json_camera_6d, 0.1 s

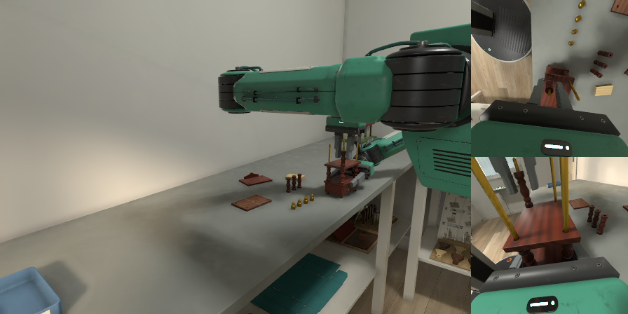R 363 81 1032, -72 42 -56, -66 -16 73, 72. L 345 -7 963, 2 97 23, -66 -16 73, 26. Base. Camera 371, -3 -97 -23
{"right": {"position": [0.363, 0.081, 1.032], "rotation": [-0.219, -0.892, -0.396, -0.663, -0.162, 0.731], "gripper": 0.072}, "left": {"position": [0.345, -0.007, 0.963], "rotation": [-0.749, 0.171, -0.640, -0.662, -0.157, 0.733], "gripper": 0.026}, "base": [0.000, 0.000, 0.000]}

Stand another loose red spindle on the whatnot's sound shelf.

{"right": {"position": [0.364, 0.084, 1.033], "rotation": [-0.219, -0.895, -0.388, -0.661, -0.156, 0.734], "gripper": 0.062}, "left": {"position": [0.344, -0.037, 0.955], "rotation": [-0.749, 0.171, -0.640, -0.662, -0.159, 0.733], "gripper": 0.027}, "base": [0.000, 0.000, 0.000]}
